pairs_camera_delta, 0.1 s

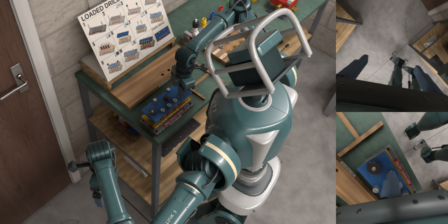R 54 -76 1543, -5 61 79, 47 71 -52, 0. L -198 238 1197, -4 61 79, 19 -77 61, 110. Base. Camera 1286, 4 -61 -79

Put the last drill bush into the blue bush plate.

R: position x=-1 y=+10 z=+13 rotation rx=-0.3 ry=+0.3 rz=-0.1 | L: position x=-1 y=-1 z=+0 rotation rx=-0.1 ry=+0.1 rz=-0.1 | base forward=+0 left=+0 turn_left=+0.0
